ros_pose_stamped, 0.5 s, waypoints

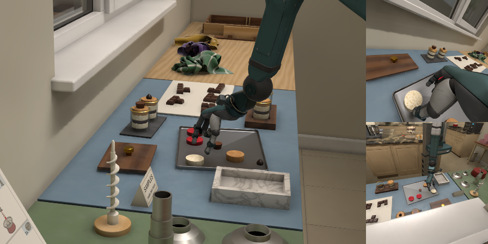R 496 -318 834, 34 15 -93, 41 -91 0, 40, tips 15 9 125, 15 84 125, 6 43 74. Camera 642 1232 1439, -6 -94 -33, -100 5 4
pose: {position: {x: 0.4959, y: -0.3182, z: 0.8345}, orientation: {x: -0.960, y: -0.207, z: -0.185, w: 0.040}}
gripper: {position: 0.0399}
thumb: {thumb_x: 0.0153, thumb_y: 0.0089, thumb_z: 0.1246}
index: {index_x: 0.0147, index_y: 0.0843, index_z: 0.1254}
middle: {middle_x: 0.0064, middle_y: 0.0432, middle_z: 0.0737}

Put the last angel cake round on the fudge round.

pose: {position: {x: 0.5007, y: -0.3147, z: 0.8233}, orientation: {x: -0.959, y: -0.209, z: -0.187, w: 0.040}}
gripper: {position: 0.0403}
thumb: {thumb_x: 0.0154, thumb_y: 0.0082, thumb_z: 0.1247}
index: {index_x: 0.0147, index_y: 0.0850, index_z: 0.1254}
middle: {middle_x: 0.0064, middle_y: 0.0432, middle_z: 0.0738}
